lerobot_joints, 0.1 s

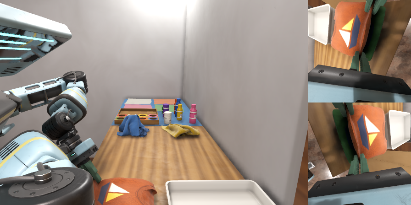R joints 130 25 -100 143 -127 97 -141, 408 -77 70, 61 3 -79, 78 -21 59, 6. L joints 140 31 -110 137 51 -64 11, 438 42 70, 51 -33 -80, -79 19 -58, 6. Torso joints 303. Base. Camera 445 -569 455, 28 94 -22, 96 -28 2
{"right_j1.pos": 129.6, "right_j2.pos": 25.3, "right_j3.pos": -100.1, "right_j4.pos": 142.7, "right_j5.pos": -127.0, "right_j6.pos": 97.1, "right_j7.pos": -141.1, "right_grip.pos": 6, "left_j1.pos": 139.9, "left_j2.pos": 31.4, "left_j3.pos": -110.5, "left_j4.pos": 137.4, "left_j5.pos": 51.4, "left_j6.pos": -64.0, "left_j7.pos": 11.4, "left_grip.pos": 6, "t1.pos": 303.1, "forward.pos": 0.0, "left.pos": 0.0, "turn_left.pos": 0.0}

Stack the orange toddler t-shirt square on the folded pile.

{"right_j1.pos": 129.3, "right_j2.pos": 24.3, "right_j3.pos": -101.3, "right_j4.pos": 143.4, "right_j5.pos": -128.2, "right_j6.pos": 97.7, "right_j7.pos": -139.4, "right_grip.pos": 5, "left_j1.pos": 138.8, "left_j2.pos": 31.4, "left_j3.pos": -110.7, "left_j4.pos": 138.5, "left_j5.pos": 49.5, "left_j6.pos": -65.1, "left_j7.pos": 12.4, "left_grip.pos": 0, "t1.pos": 305.3, "forward.pos": 0.1, "left.pos": 0.2, "turn_left.pos": 0.0}
